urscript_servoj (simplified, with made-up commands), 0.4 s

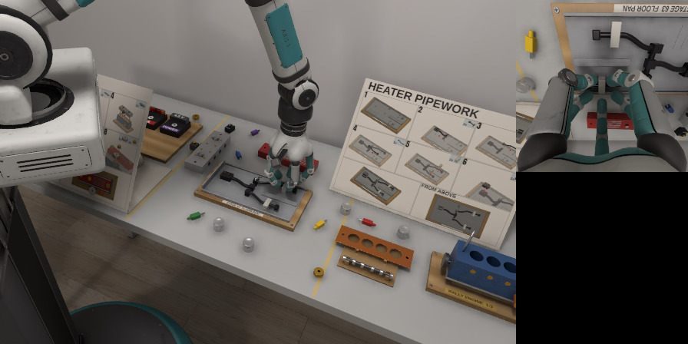R joints -7 54 102 0 24 -76, 569 63 55, 0 0 -100, 12 99 0, 33, tips 0 -26 147, 24 -8 146, 14 19 146, -15 20 146, -23 -7 146. Torso joints 815. Base. Camera 208 -659 733, 28 72 -64, 95 -32 6
servoj([-0.1226, 0.9371, 1.7774, -0.0005, 0.4248, -1.3298])
rq_move(201)
set_thumb([0.000, -0.026, 0.147])
set_index([0.024, -0.008, 0.146])
set_middle([0.014, 0.019, 0.146])
set_ring([-0.015, 0.020, 0.146])
set_little([-0.023, -0.007, 0.146])
set_torso([0.815])
set_base([0.000, 0.000, 0.0000])

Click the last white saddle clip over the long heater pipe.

servoj([-0.1237, 0.9373, 1.7759, -0.0001, 0.4264, -1.3290])
rq_move(234)
set_thumb([0.000, -0.014, 0.146])
set_index([0.013, -0.004, 0.146])
set_middle([0.008, 0.011, 0.146])
set_ring([-0.008, 0.010, 0.147])
set_little([-0.012, -0.004, 0.147])
